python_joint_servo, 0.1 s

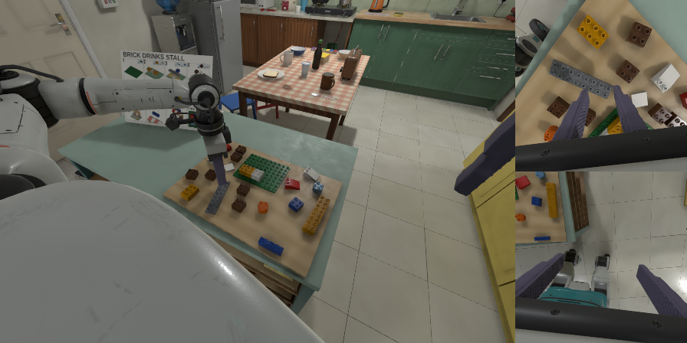R joints 137 25 -99 96 -46 98 -110, 363 -84 370, 0 0 -100, 0 -100 0, 128. L joints 83 84 -90 113 -94 83 -1, 375 420 66, 1 0 -100, 50 87 0, 43. Torso joints 371. Base. Head 41 45. Camera 131 53 512, 53 46 -71, 66 -75 0
right.servo_j([2.398, 0.445, -1.735, 1.675, -0.810, 1.702, -1.923])
right.gripper.move(0.128)
left.servo_j([1.448, 1.463, -1.575, 1.968, -1.636, 1.454, -0.010])
left.gripper.move(0.043)
torso.move(0.371)
base.move(0.000, 0.000, 0.000)
head.move(0.720, 0.792)

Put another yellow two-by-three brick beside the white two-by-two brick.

right.servo_j([2.399, 0.445, -1.735, 1.676, -0.811, 1.702, -1.922])
left.servo_j([1.414, 1.634, -1.571, 2.056, -1.633, 1.426, 0.266])
